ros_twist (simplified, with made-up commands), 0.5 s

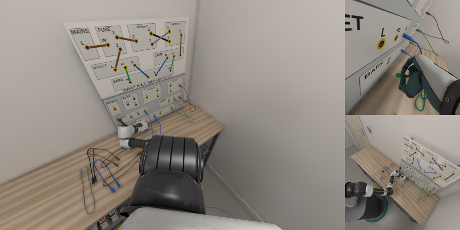R 284 -647 61, 6 -36 -93, -61 -75 25, 0, tips 14 35 106, 20 56 108, 7 45 62, -10 43 56, -22 42 51. Base. Head -84 43. Camera -2 -89 750, 8 -73 -68, -99 -10 0

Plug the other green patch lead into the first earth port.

twist: {linear: {x: 0.009, y: -0.049, z: -0.003}, angular: {x: -0.27, y: -0.24, z: -0.18}}
gripper: {position: 0.000}
thumb: {thumb_x: 0.000, thumb_y: 0.000, thumb_z: 0.000}
index: {index_x: 0.000, index_y: 0.000, index_z: 0.000}
middle: {middle_x: 0.000, middle_y: 0.000, middle_z: 0.000}
ring: {ring_x: 0.000, ring_y: 0.000, ring_z: 0.000}
little: {little_x: 0.000, little_y: 0.000, little_z: 0.000}
cmd_vel: {linear: {x: 0.000, y: 0.000}, angular: {z: 0.000}}
head: {pan: 0.00, tilt: 0.00}
